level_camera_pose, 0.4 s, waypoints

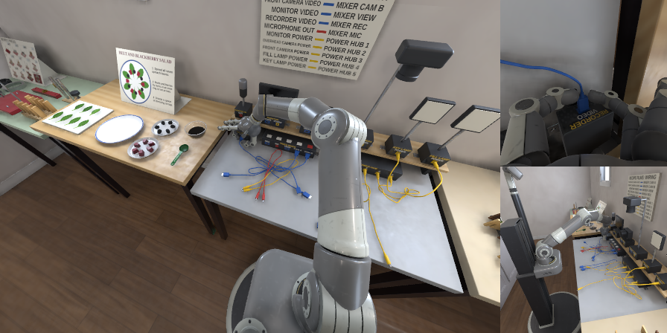R -57 675 713, -45 88 14, -79 -46 41, 14, tips 0 -20 157, 30 125 157, 0 17 160, -30 123 158. Base. Head 16 52. Camera 701, 0 79 62, 100 0 0
R486669428455588514421454541014t500500500i500500500m500500500r500500500 B500500500 E500500

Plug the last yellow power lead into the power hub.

R483662422455588514421454541013t500501500i500500501r500501499
